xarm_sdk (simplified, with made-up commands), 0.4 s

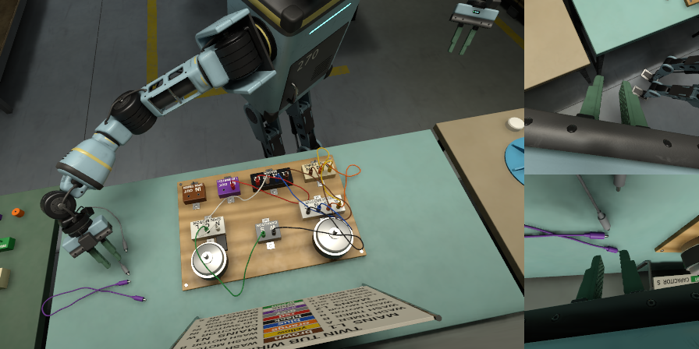R 81 -836 71, 63 -6 -77, 10 100 1, 23. L 378 343 230, 21 -53 -82, -93 -36 -1, 23. Base. Camera 546 -642 916, -37 30 -88, 70 71 -5
right.set_servo_cartesian([80.5, -836.4, 70.8, 179.5, 39.6, 174.1])
right.set_gripper_position(175)
left.set_servo_cartesian([378.0, 342.9, 230.0, -179.5, -34.6, -69.5])
left.set_gripper_position(175)
base.move(0.0, 0.0, 0.0)

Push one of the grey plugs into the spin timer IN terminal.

right.set_servo_cartesian([81.6, -837.6, 55.9, 179.8, 42.4, 175.9])
left.set_servo_cartesian([377.9, 342.9, 230.0, -179.5, -34.6, -69.5])
